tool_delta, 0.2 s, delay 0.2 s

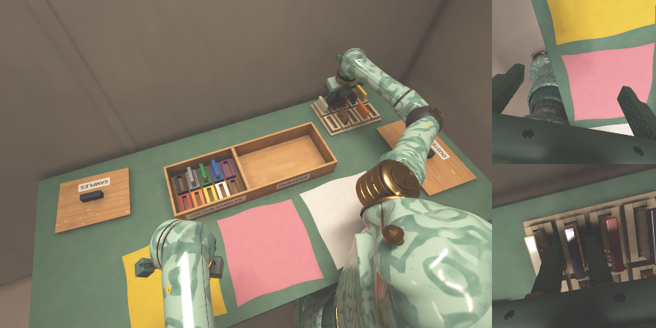R 313 807 825, -7 97 23, 94 -1 33, 26. L -108 614 120, 0 100 0, 9 0 100, 110. Base. Camera 870, -3 84 54, 100 4 0

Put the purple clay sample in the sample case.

R496500514501500500500 L500500500 B500500500
